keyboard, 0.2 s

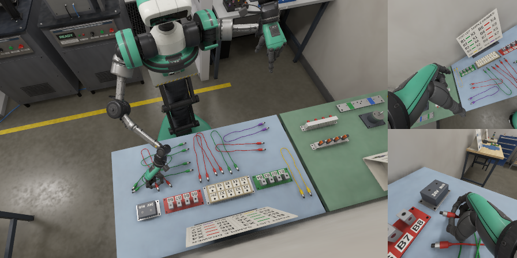R -233 1128 254, 19 87 -46, -92 0 -38, 3, tips 17 33 107, 19 57 109, 7 45 63, -10 43 56, -22 42 51. L 264 610 636, -1 100 0, -34 0 94, 72, tips 15 12 123, 16 -105 124, 6 -44 75, -10 -40 66, -21 -39 59. Base. Camera 2021, -3 88 47, 100 3 0

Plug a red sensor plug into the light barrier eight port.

R> x3 L> x1
